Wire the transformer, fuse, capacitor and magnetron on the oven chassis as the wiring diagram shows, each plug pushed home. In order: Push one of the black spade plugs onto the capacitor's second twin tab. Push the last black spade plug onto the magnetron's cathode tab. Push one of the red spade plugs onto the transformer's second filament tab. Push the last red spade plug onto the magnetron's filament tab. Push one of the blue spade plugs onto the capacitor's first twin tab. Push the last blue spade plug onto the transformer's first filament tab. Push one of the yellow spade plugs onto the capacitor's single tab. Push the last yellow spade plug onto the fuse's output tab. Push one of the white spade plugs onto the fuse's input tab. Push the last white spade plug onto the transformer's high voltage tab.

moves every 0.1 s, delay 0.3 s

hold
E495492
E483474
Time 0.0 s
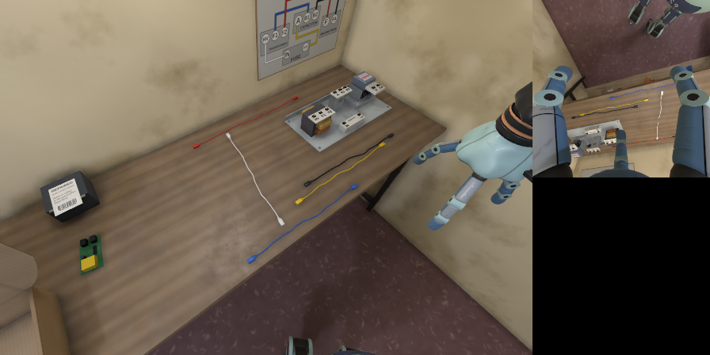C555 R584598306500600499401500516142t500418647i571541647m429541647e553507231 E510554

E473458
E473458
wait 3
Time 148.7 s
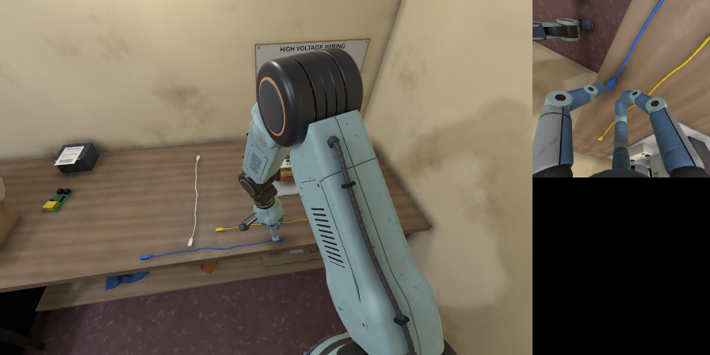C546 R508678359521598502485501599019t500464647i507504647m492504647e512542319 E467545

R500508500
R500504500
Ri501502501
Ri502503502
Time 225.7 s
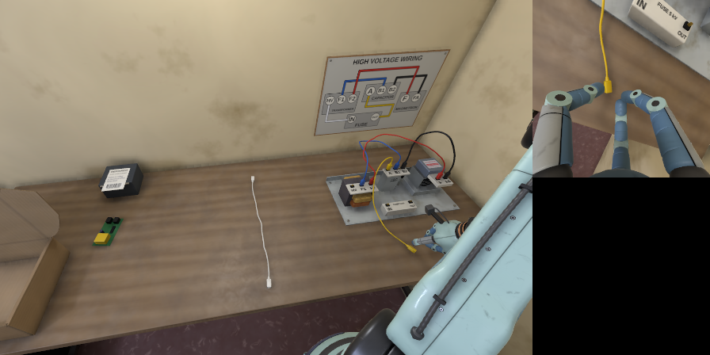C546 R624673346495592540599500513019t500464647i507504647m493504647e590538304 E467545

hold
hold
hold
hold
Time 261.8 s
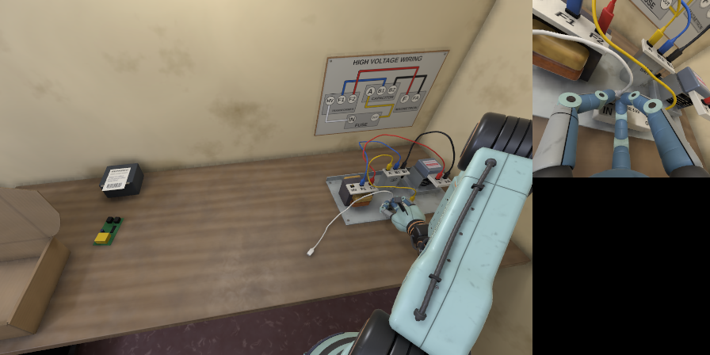C546 R612673385501538593599490503004t500482643i503504646m495503647e596564325 E467545

Rt500533478
hold
hold
Rt500501497i484489487m520489484
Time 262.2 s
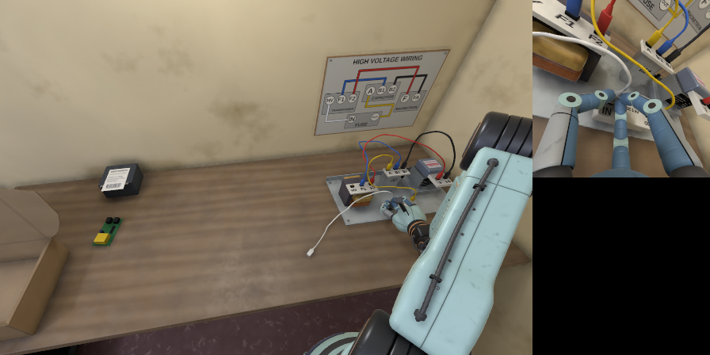C546 R612673384501537593599490503004t500481643i503503646m494502648e596564324 E467545

Rt500478499i504501500m499502499
Rt500479498
Rt500478498
Rt500496503
R500500500t500505504
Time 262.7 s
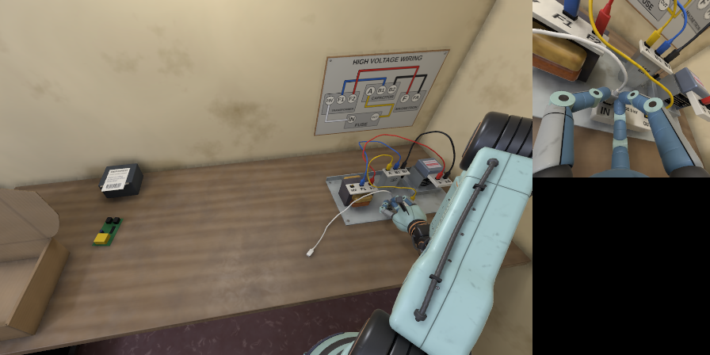C546 R612673385501537593599490503018t500465642i506503646m493503647e595564324 E467545

Rt500508504
hold
hold
hold
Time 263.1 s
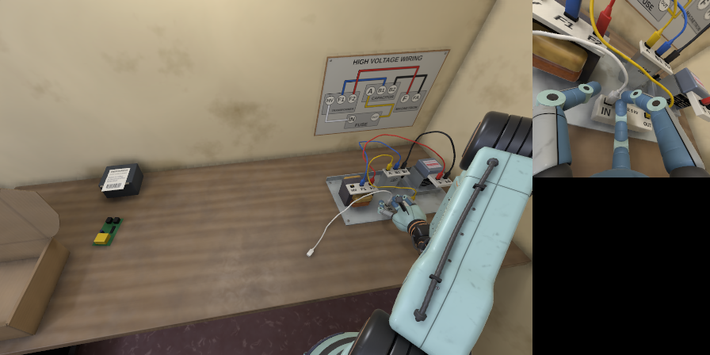C546 R612672385501537593599490503021t500462645i507504646m493504647e595564324 E467545

hold
R501494489499501502500
R502487477498502504500
R500483473497503509500
R497484475496503515500
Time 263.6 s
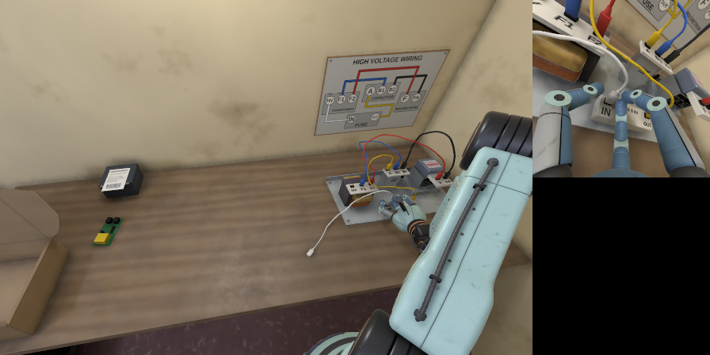C546 R612672383501537593600491502020t500464646i507504646m493504647e596563322 E467545

R494486480495502518500
R491488486495501518500
R487489489494500517500
R484490491493499518500
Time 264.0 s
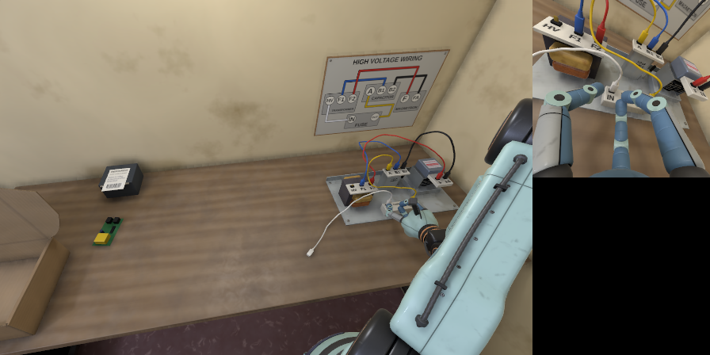C546 R611665372497542591599511498020t500464646i507504646m493504647e596553314 E467545

R482492492492499517500
R481494493491499517500
R480496493491499516500
R480497492490498515500
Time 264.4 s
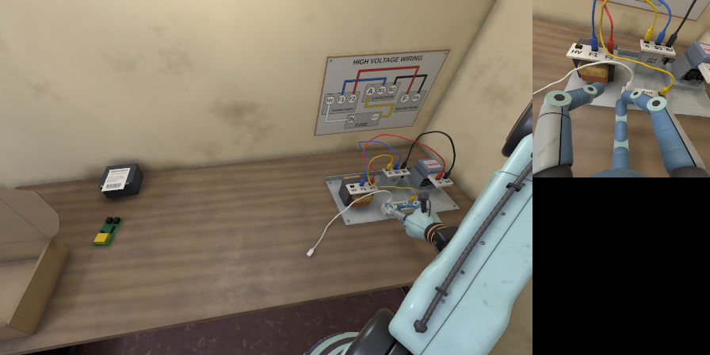C546 R604660368485549586593536495020t500464646i507504646m493504647e593545310 E467545

R479498492488498514500
R478498492487499514500
R478498492486499513500
R478498492485498511500
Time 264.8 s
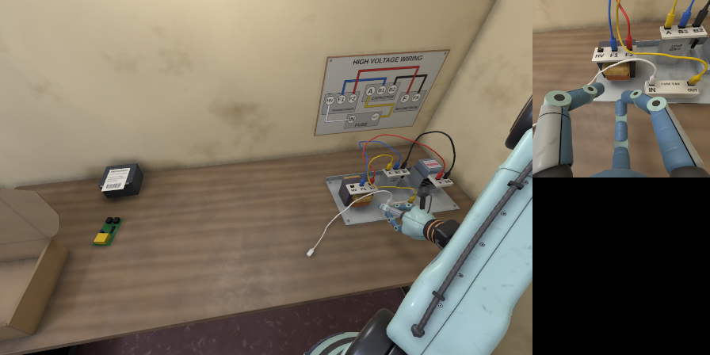C546 R594659364471557577582556490020t500464646i507504646m493504647e589540308 E467545

R477498493484499510500
R475499492484499509500
R474499492483499507500
R475499491482499505500
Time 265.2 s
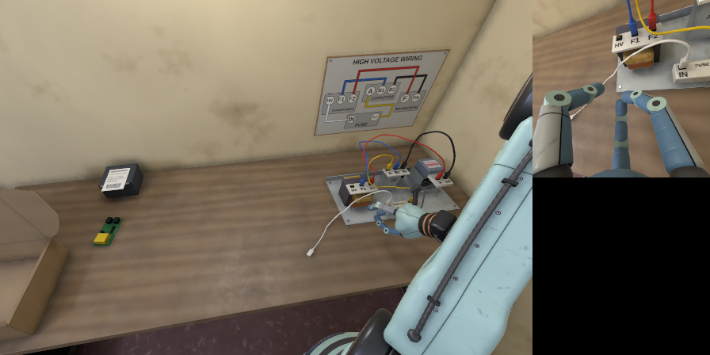C546 R585659360461565565573565479020t500464646i507504646m493504647e584537307 E467545

R474500491481499503500
R472500491481499501500
R471499491482499499500
R471500491482500497500
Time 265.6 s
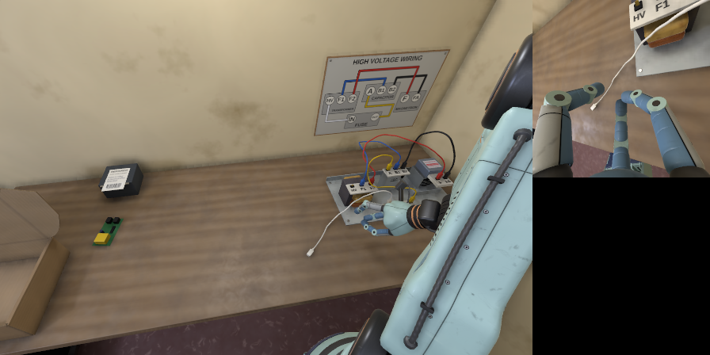C546 R572659355453578542567562460020t500464646i507504646m493504647e573531308 E467545

R469501490482500495500
R467502490483499493500
R466504489484499491500
R465506489486500489500
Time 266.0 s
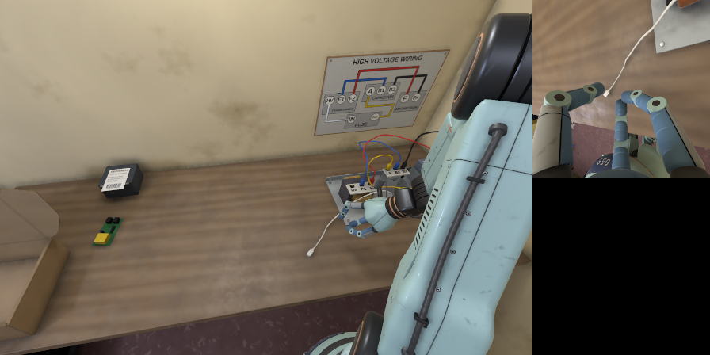C546 R559659350457588519570546446020t500464646i507504646m493504647e560527307 E467545

R466512489487500487500
R469519490488501487500
R478524494490502488500
R488525497492503491500
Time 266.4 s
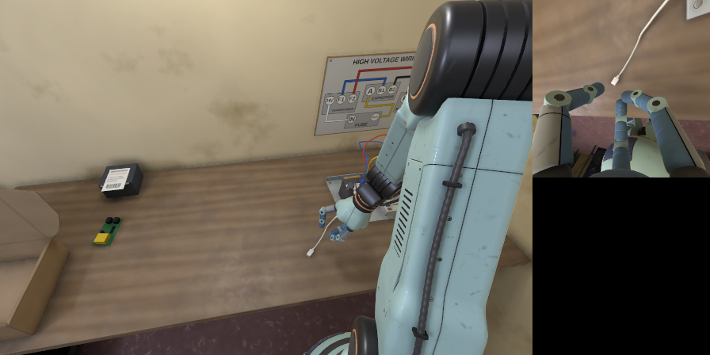C546 R547662345470595501576524440020t500464646i507504646m493504647e550525307 E467545

R495523499495503495500
R499518500496502497500
R501510500
hold
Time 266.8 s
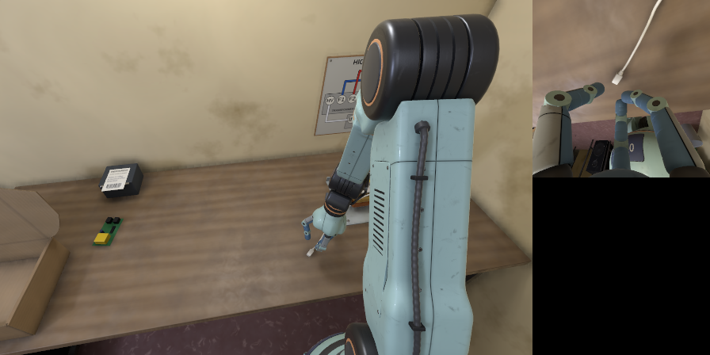C546 R539673342486598487576502435020t500464646i507504646m493504647e540532317 E467545

hold
hold
R500509500498500502500
R500517500497500503500
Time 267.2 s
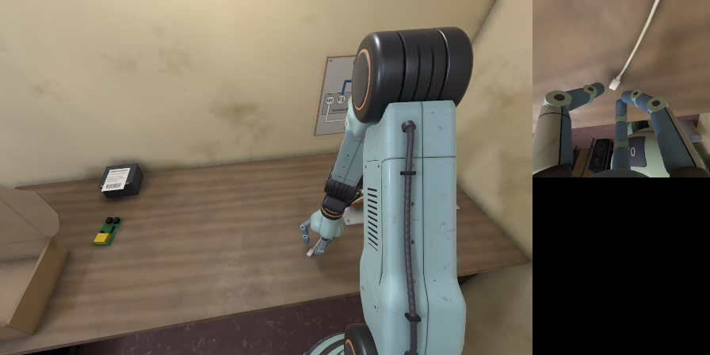C546 R539676342487598485576500435020t500464646i507504646m493504647e540534319 E467545

R501519500498500502500
R500517500
R500513499
R500509499
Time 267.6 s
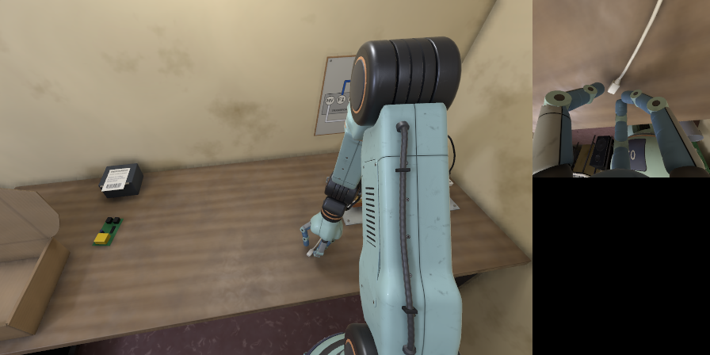C546 R539681342484597482576500435020t500464646i507504646m493504647e541539324 E467545

Ri500500501
Rt500500501i501500503
Rt500501501i503500504
Rt500502501i504501505
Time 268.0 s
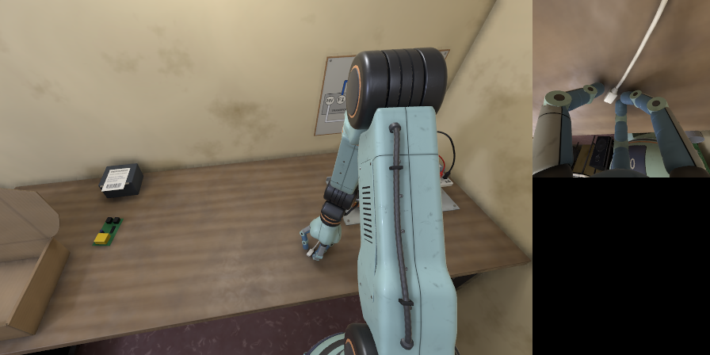C546 R539685342484597482576501435019t500464646i506504645m492504647e542541327 E467545

Rt500505500i499499501m505498500
Rt500506499i499499500m505498499
Rt500506500
Rt500506500
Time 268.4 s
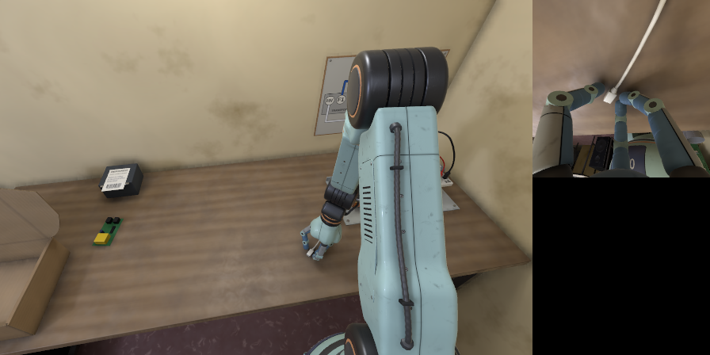C546 R539685342484597483576501435016t500466647i504503647m491504648e542541327 E467545

Rt500505500
Rt500506499
R499503499499500500500
Rt500505500
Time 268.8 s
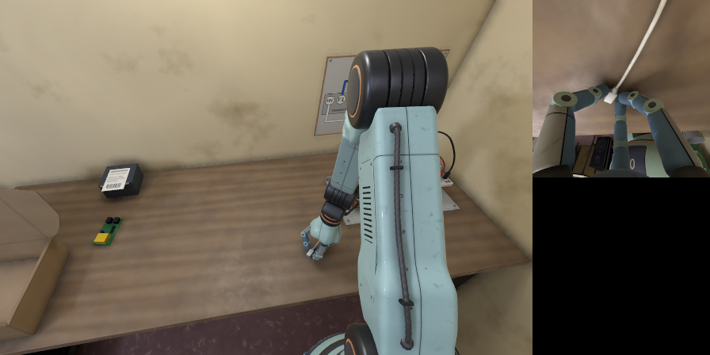C546 R539685342484597483576501435012t500472647i504502646m492503648e542541327 E467545

R499503499t500507498i492496495m513494493
Rt500522489i474485477m531484474
Rt500535478i462478456m542477453
R500499499t500537474i459478448m544477445
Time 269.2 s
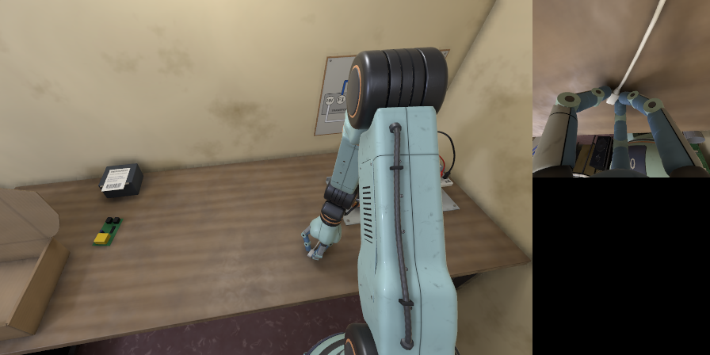C546 R539685342484597482576501435010t500475647i504502646m492503648e542541327 E467545

R500495499i460478449
R500489500t500534478i462479454m543478450
R500484500t500528483i466480463m539480459
R500481500t500525486i469482469m536482466
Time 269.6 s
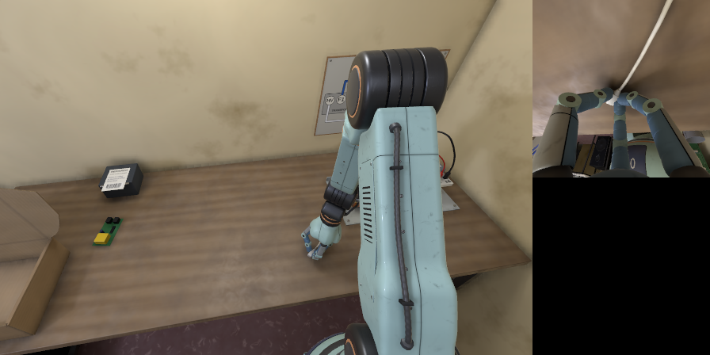C546 R539684342484597482576500435004t500479644i502501645m493501647e542541326 E467545

R500481500
R500488500m536482465
hold
hold
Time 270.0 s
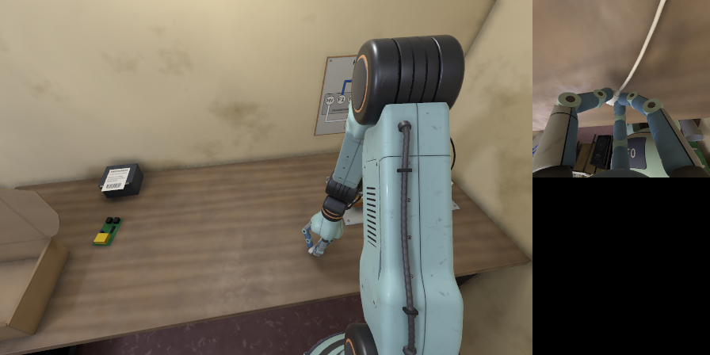C546 R539677342484597482576500435005t500479645i502501645m493501647e541537322 E467545

hold
R501491501503498499500
R502482502507495497500
R504482504510492495500
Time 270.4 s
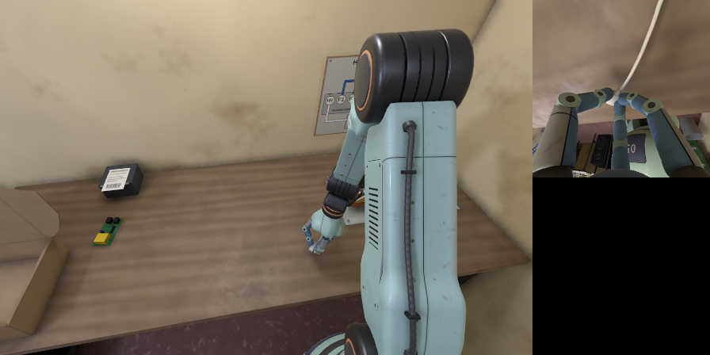C546 R539676342484597482576500435005t500479645i502501645m493501647e541535320 E467545

R506486508511490494500
R507489510511489493500
R509490511512489492500
R510490512513490493500
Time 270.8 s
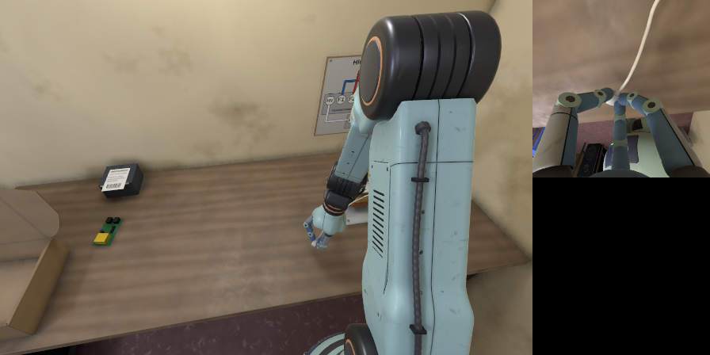C546 R541669344492599494583504444005t500479645i502501645m493501647e539528311 E467545

R512489514514491493500
R514488516515495494500
R515488517516498494500
R516488518517500494500
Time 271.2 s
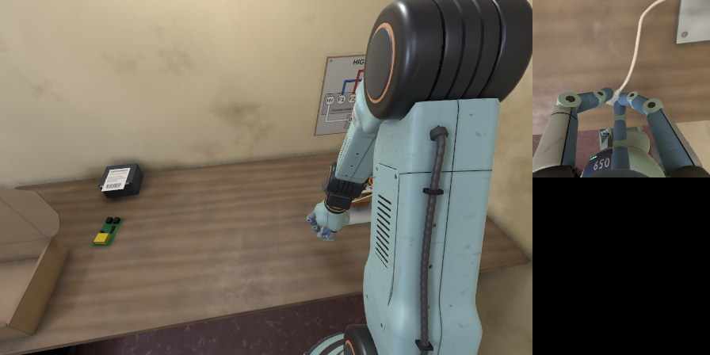C546 R546664350502599513591504458005t500479645i502501645m493501647e538524305 E467545

R516488519517500494500t500527484i467481465m538481462
R517489519517498494500t500526486i469482469m536482466
R518489520516496493500m536482465
R517490519515494492500t500529483i466480463m539480459
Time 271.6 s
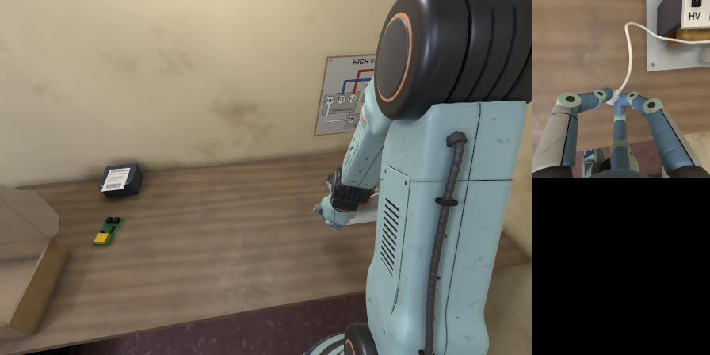C546 R553658359510592537592506461005t500479645i502501645m493501647e539521301 E467545

R516490518513491492500t500528484i467481465m538481462
R515490518513490492500t500527484i467481466m538481463
R516490518513490493500t500526486i469482469m536482466
R516491519513490493500t500529483i466480463m539480459
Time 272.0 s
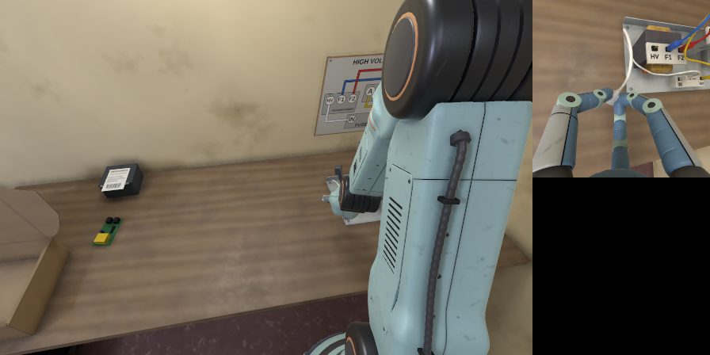C546 R560653368515581557596503471005t500479645i502501645m493501647e541522302 E467545

R517491520514490494500t500526485i469482468m536482465
R517492521515490495500t500528484i467481466m538481462
R518492521515490496500
R518494522515491496500t500531481i464480460m541479456
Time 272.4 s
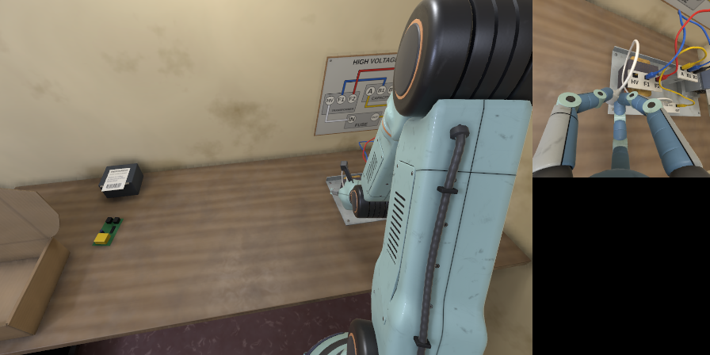C546 R567649377512566574599498486005t500479645i502501645m493501647e547525307 E467545

R517497522514491497500t500534477i462478453m543478449
R513503520512491499500t500535476i461478450m544477446
R509509517509492500500
R505513513506495500500t500532480i463479457m542479453
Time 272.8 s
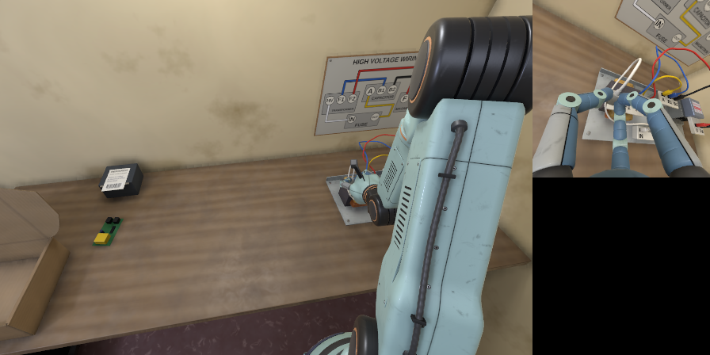C546 R574646388503548588600494500004t500479645i502501645m493501647e557532315 E467545

R502514508502497500500i464479457
R500509504t500527484i468481466m538481462
Rt500525486i469482469m536482465
hold
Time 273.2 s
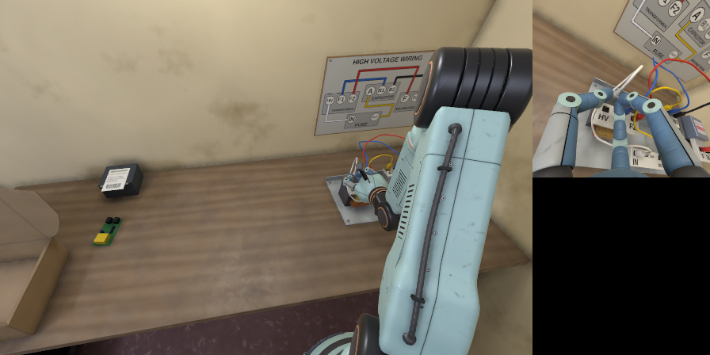C546 R577650394495540592599494508004t500479644i502501645m493501647e564541323 E467545

hold
R503507499
R507513499
R506513501
R503509503
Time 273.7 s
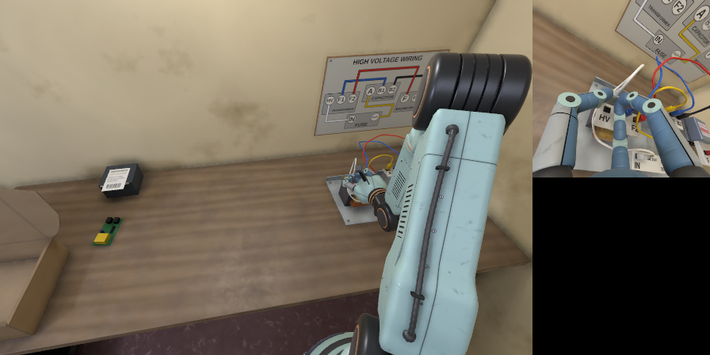C546 R577651394495540592599494508005t500479645i502501645m493501647e565543324 E467545

R501507504
R501505503
R501504502
R501503501
